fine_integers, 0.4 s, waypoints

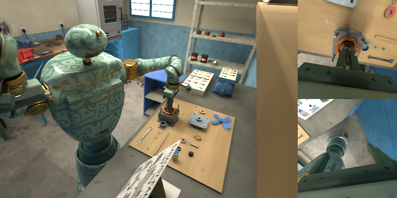R 318 -277 316, 0 0 -100, 0 -100 0, 110. L 360 318 112, 0 0 -100, 27 -96 0, 12. Base. Camera 777 -272 633, -59 59 -56, 69 72 3
31848,-27733,31560,31415,9,-31,11000,35964,31783,11210,-31106,-4300,-69,1155,0,0,0

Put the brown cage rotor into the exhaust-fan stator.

31819,-27761,31562,31417,9,-17,11000,35918,31778,10435,-31109,-4320,46,2655,3,-2,1
